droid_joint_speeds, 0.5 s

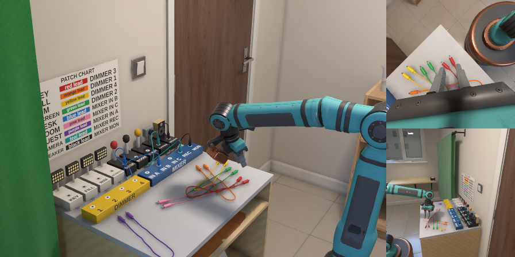R joints -24 -9 115 -20 87 -55, 496 114 102, -5 -39 -92, -99 13 0, 26. Camera -710 1126 949, 76 -50 -41, -54 -84 2

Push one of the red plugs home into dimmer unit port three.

[-0.10, 0.00, 0.22, -0.29, -0.15, -0.05, 0.77]
